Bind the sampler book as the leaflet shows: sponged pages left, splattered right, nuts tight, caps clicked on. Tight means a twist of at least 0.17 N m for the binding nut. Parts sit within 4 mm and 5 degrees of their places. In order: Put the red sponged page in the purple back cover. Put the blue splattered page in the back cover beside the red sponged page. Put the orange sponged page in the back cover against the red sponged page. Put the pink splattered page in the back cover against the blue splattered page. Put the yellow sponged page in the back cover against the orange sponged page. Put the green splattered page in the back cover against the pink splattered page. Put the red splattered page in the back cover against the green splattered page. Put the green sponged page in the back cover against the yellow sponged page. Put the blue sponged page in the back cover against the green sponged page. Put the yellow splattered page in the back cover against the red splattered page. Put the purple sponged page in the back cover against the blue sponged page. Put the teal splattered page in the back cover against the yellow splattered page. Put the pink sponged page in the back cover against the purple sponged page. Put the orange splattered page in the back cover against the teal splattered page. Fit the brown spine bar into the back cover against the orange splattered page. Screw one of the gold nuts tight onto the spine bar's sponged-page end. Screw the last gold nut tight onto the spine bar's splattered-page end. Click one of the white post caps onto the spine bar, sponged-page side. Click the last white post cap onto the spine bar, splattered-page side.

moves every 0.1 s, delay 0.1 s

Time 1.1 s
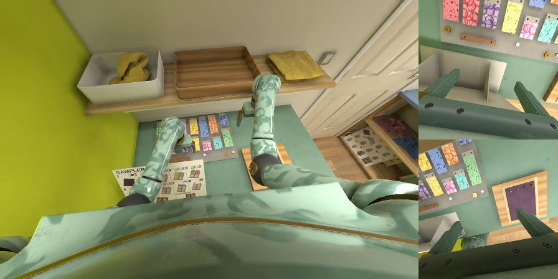C559 R548636353500600500599500512110e540600283 L465662327501600500599499511110e447608257

hold
Le495500501
Le488500503
Le484499504
R500499499
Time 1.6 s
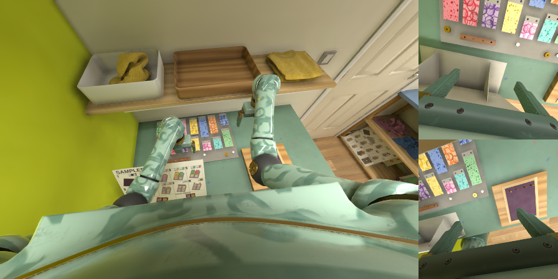C559 R548636353499600500599500512110e540600283 L465662327501600500599499511110e444608257

hold
hold
hold
Re506502500
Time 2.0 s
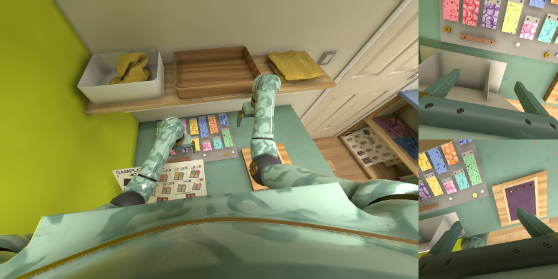C559 R548636353499600500599500512110e540600283 L465662327501600500599499511110e442608258

Re514504500
Re517504500
hold
hold
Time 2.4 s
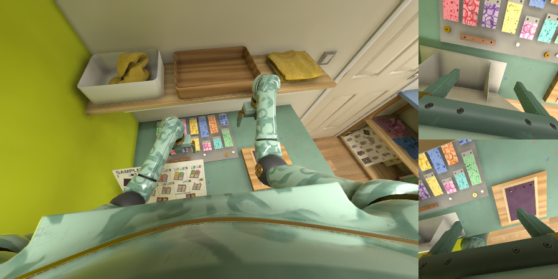C559 R548636353500600500599500511110e545601283 L465662327501600500599499511110e442608258

hold
hold
B501498496
B502494486
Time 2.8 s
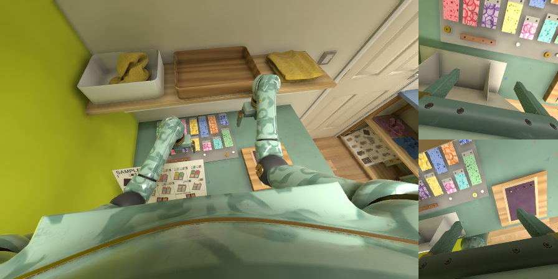C559 R548636353500600500599500512110e546601283 L465662327501600500599499511110e442608258

B504489473
B506484461
B508479450
B509475441
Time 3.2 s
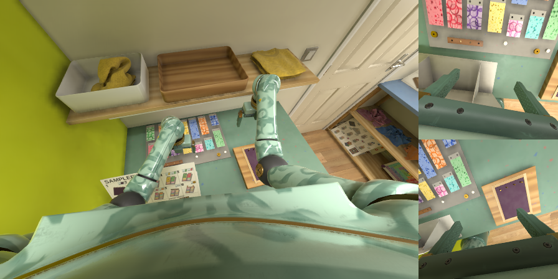C559 R548636353500600500599500511110e544601283 L466662327501600500599499511110e441608257

B509471433
L501499499 B510469428
B510468426
B510468426
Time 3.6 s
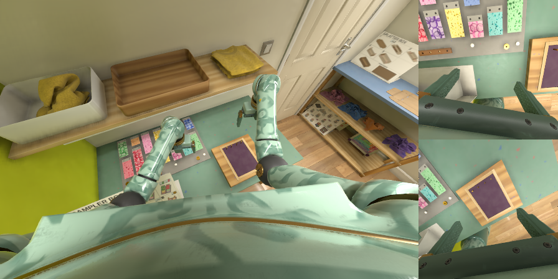C559 R548636353500600500599500511110e542601283 L465662327501600500599499511110e440608256

B510469428
R499499499 B510471432
B509474438
B507478447
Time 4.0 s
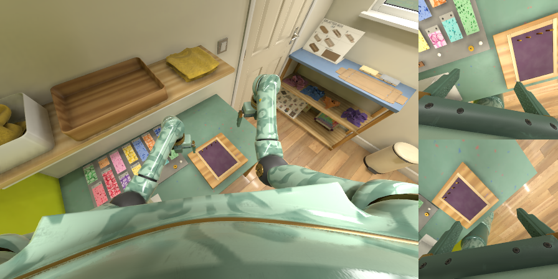C559 R548636353499600500599501512110e543601283 L465662327501600500599499511110e440608256

B506482458
B505487469
B503492482
hold
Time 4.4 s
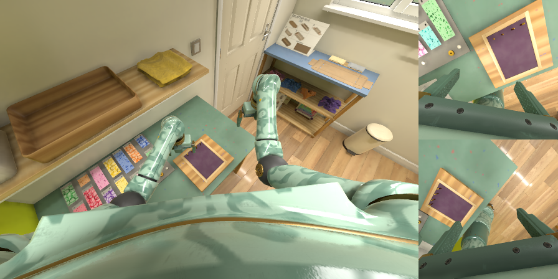C559 R547636353499600500599501512110e544601283 L465662327501600500599499511110e441608258

hold
hold
hold
hold
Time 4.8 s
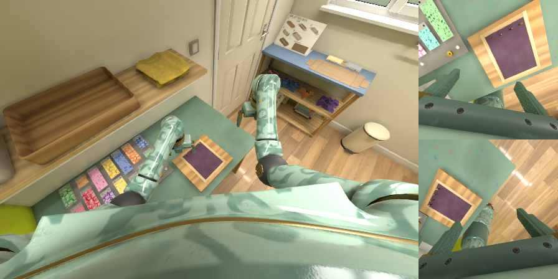C559 R548636353500600500599500512110e546601283 L465662327501600500599499511110e442608258

hold
Le488499504
Le474496510
Le467492514
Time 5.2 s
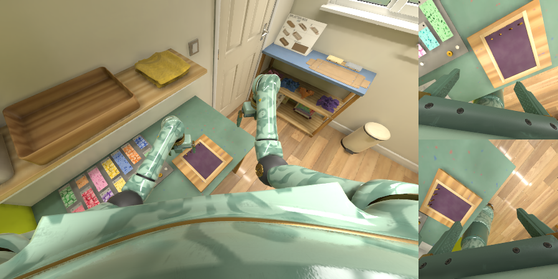C559 R548636353499600500599501512110e545601283 L465662327501600500599499511110e440608259

Le466489517
Le468487518
Le471484520
Le473481521
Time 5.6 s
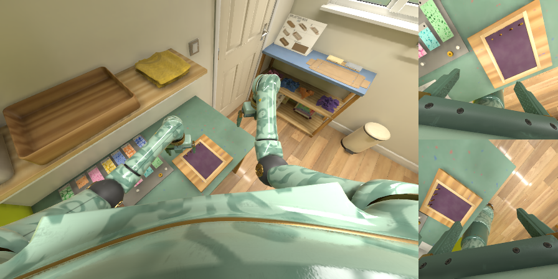C559 R548636353500600500599500512110e545601283 L466662327500600500599500511110e426604266

Le475478522
Le479477522
Le482475522
Le485474522
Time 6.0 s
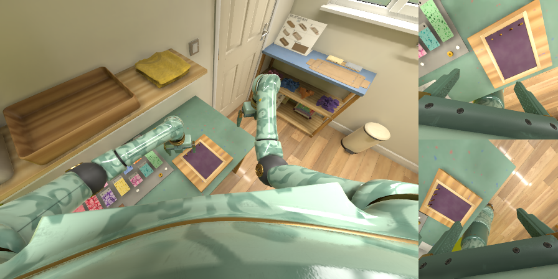C559 R548636353500600500599500512110e546601283 L466662327500600500599500511110e416595275

Le488473522
L499499500e493478517
Le497489508
hold
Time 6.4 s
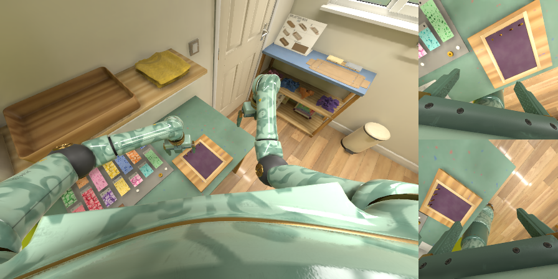C559 R548636353500600500599500512110e545601283 L465662327500600500599500511110e411585283

hold
hold
R500501500 L500501500
R500505500e500506500 L500505500e500508498
R500511499e501513500 L501512499e500517497
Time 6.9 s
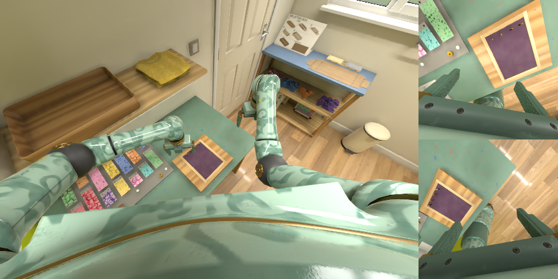C559 R548637353499600500599500512110e545601283 L465662327501600500599499511110e411584284

R500518499e500519500 L501519499e501523497
R500524500e498521500 L500523500e502526496
R500525500e498521499 L500525500e502526496
R500522500e499521500 L500522500e501524498
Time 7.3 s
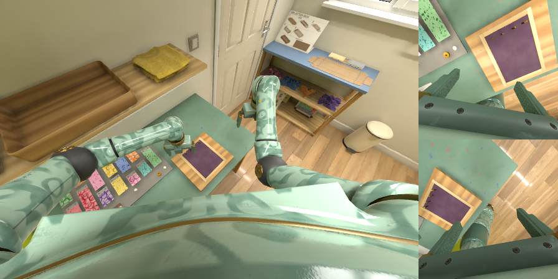C559 R548638353500600500599500511110e545600283 L465663327501600500599499511110e411585282

R500521500e500521500 L500521499e500523498
R500521499e500521500 L500521499e500524498
R500520499e500521500 L500519500e500523498
R500518500e501520501 L500518500e500522499
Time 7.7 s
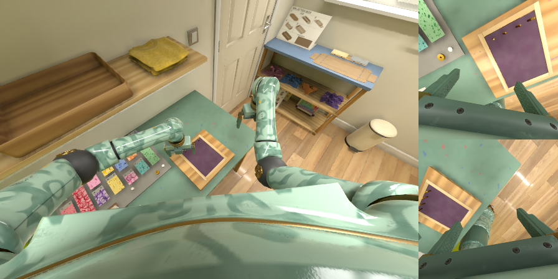C559 R548638352499600500599501511110e545600282 L465664326501600500599499511110e412587281

R500519500e500520501 L500520499e500522499
R500519500e500521500 L500519499e500522499
R500519499e500521500 L500519500e500523499
R500518499e501521501 L500518500e500523499
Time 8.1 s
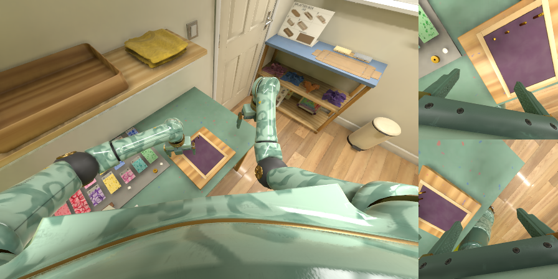C559 R548638352500600500599500512110e545600282 L465663325501600500599499511110e412587280

R500513500e504521502 L500513500e498522499
R500506500e503512502 L500506500e498514499
hold
hold
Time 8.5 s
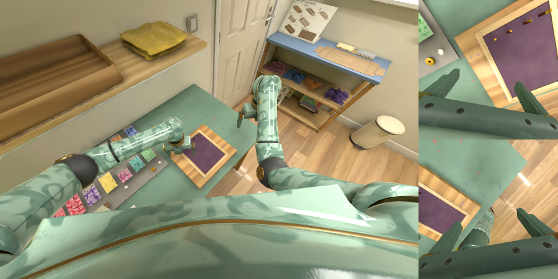C559 R548636351500600500599500512110e546602281 L466661325501600500599499511110e411589278

hold
hold
L496501502500498500460
L490502504500495500460
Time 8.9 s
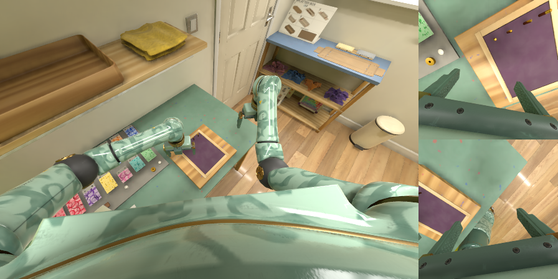C559 R548636351500600500599500512110e546602281 L465662325501600500599499511109e412590279

L481503508500491500469
L474504513500488500500
L467506516500485500500
L463507517501483500500
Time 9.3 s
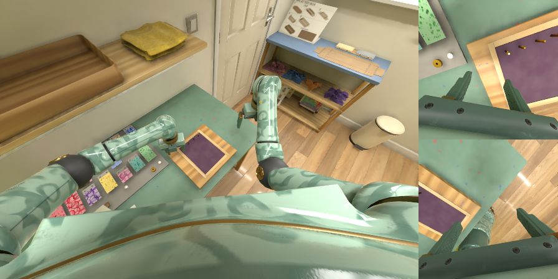C559 R548636351500600500599500512110e546602281 L456664330501600499597499526065e409589278

L462507517501482500500
L462506517500482500500
L462506518500482501500
L464506518501483501500
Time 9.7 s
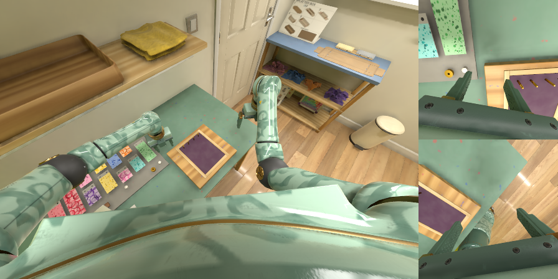C559 R548636351500600500599500512110e546602282 L439667337501600499586500551065e406587277

L467506516501484500500
L470506514500486500500
L478504510500490501500
L488501506501494501500
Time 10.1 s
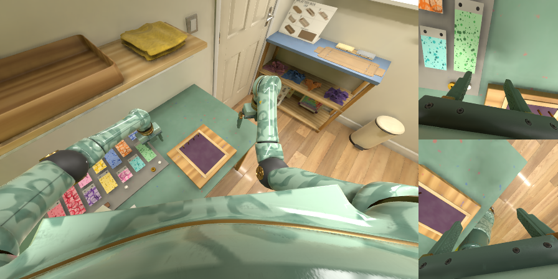C559 R548636351500600500599500512110e546602281 L425670344501600499572500569065e407586280

L495500503
hold
hold
hold
hold
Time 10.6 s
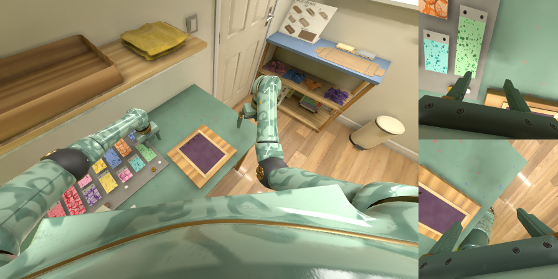C559 R548636351500600500599500512110e546602281 L423670345500600500570500572065e408585281

L500499500
R500502500e500503500 Le497501500
R500506500e501507500 Le494504499
R500510499e501511500 Le492508498
R501512499e500514500 L500499500e490509498
